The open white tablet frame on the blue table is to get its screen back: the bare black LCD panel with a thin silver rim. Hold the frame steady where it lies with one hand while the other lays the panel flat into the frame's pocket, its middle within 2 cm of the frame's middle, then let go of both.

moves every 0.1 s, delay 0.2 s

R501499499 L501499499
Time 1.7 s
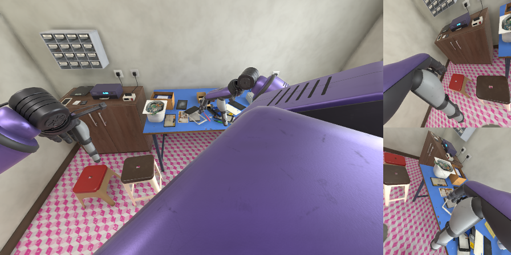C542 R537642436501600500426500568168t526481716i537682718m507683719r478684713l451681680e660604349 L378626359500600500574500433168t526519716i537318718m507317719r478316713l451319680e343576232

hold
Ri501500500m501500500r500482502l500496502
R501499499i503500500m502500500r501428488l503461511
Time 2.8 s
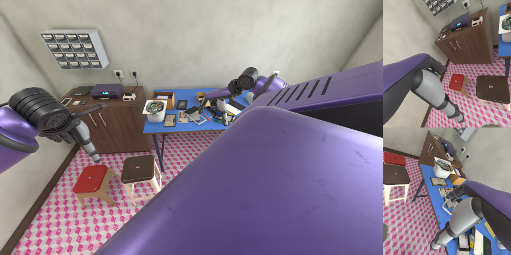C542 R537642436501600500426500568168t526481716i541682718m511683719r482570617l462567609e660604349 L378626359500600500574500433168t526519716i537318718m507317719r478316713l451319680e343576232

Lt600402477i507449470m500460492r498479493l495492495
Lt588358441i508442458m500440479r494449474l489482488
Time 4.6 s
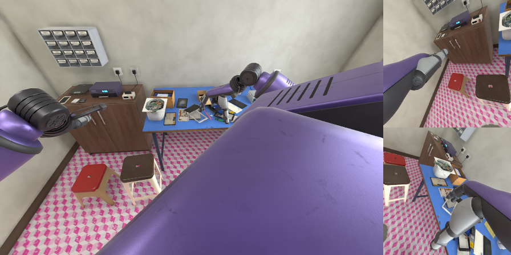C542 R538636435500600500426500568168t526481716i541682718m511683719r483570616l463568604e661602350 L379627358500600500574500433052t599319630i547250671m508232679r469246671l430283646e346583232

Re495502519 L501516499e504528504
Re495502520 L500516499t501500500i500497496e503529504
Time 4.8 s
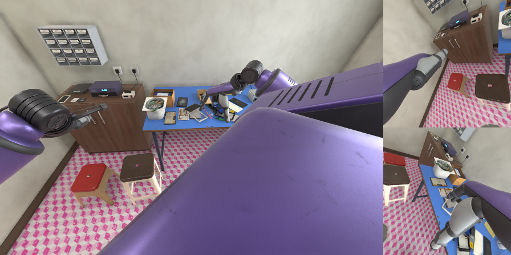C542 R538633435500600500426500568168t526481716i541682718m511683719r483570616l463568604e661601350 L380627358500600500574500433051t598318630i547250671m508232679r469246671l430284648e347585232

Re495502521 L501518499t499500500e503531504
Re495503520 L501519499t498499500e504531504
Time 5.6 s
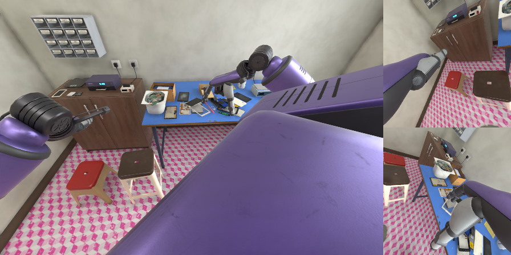C542 R542616432500600500426500568168t526481716i541682718m511683719r483570616l463568604e662596353 L383627355500600500574500433050t596317630i546250671m508232679r469246671l430285649e352594231

Re494501520 L501519499e503530504
Re494500520 L501519499t501500500e503530504
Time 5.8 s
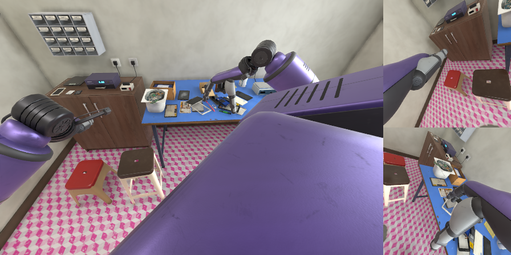C542 R543610431500600501426499568168t526481716i541682718m511683719r483570616l463568604e662595355 L384628353500600500574500433051t596318630i546250671m508232679r469246671l430285649e354598231

Re494501520 L501519499e503529504
Re494501519 L501519499e503529504
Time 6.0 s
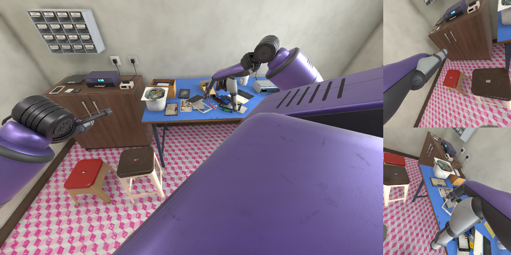C542 R544606430500600501426500568168t526481716i541682718m511683719r483570616l463568604e662594356 L385628352500600500574500433051t598318630i546250671m508232679r469246671l430285649e356600231

Re494500519 L501519500t501501500e503529504
Re494500519 L501518500t502501500e503529505
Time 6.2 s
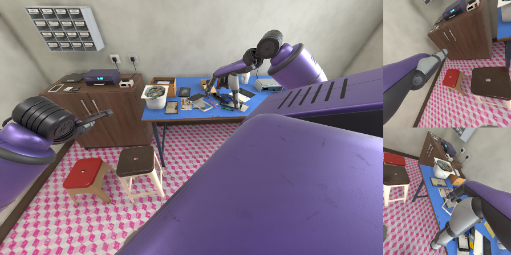C542 R545603429500600501426499568168t526481716i541682718m511683719r483570616l463568604e663592356 L386628352500600500574500433051t598318630i546250671m508232679r469246671l430285649e357600230

Re493501519 L501519500t501500500e503530505
Re493502519 L501520499t499499500e503531504
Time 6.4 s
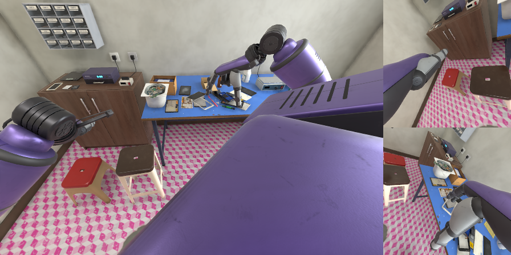C542 R546597428500600501426499568168t526481716i541682718m511683719r483570616l463568604e663590358 L387628350500600500574500433052t598319630i546250671m508232679r469246671l430285649e359603230

Re493501518 L501520499e503531504
Re493501518 L500519499t501501500e503530504
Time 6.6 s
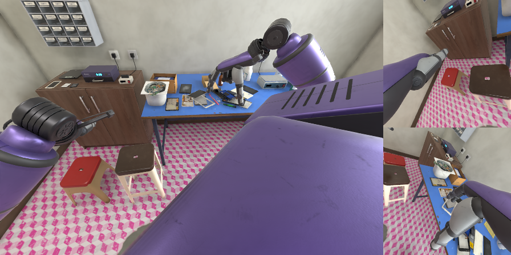C542 R548593427500600501426500568168t526481716i541682718m511683719r483570616l463568604e663588359 L389627349500600500574500433052t599319630i546250671m508232679r469246671l430285649e361605230

Re493501518 L500519500t502501500e503530505
Re493501518 L501519500t499500500e503531505
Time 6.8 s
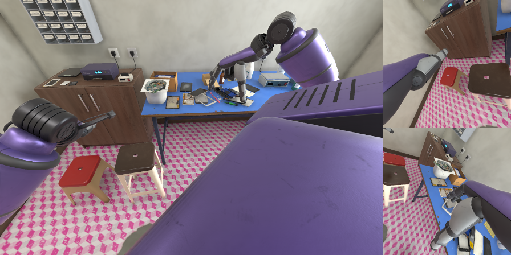C542 R549588425500600501426499568168t526481716i541682718m511683719r483570616l463568604e663586360 L390627348500600500574500433051t598318630i546250671m508232679r469246671l430285649e362607229

Re492502518 L501519499t498499500e504531505
Re492501517 L501517499e504530505
